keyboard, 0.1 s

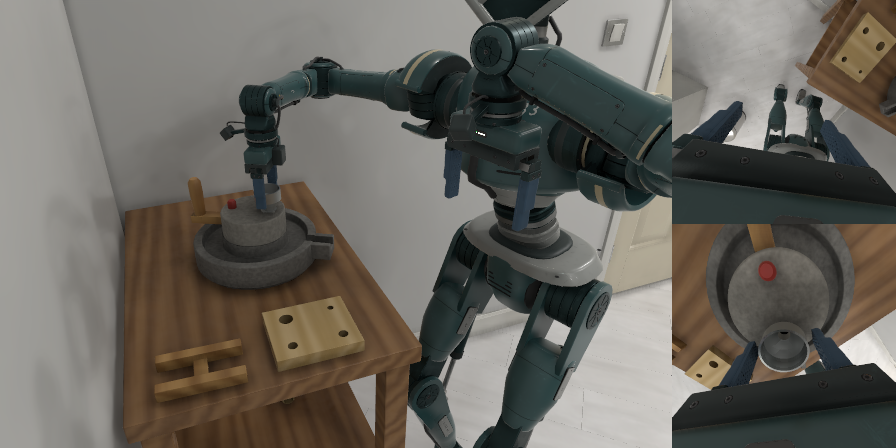R -165 502 1031, -1 100 -1, 19 1 98, 75. L 196 334 642, 0 100 0, -58 0 82, 110. Base. Camera 666, -1 49 87, 100 3 0

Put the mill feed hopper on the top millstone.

R> r6
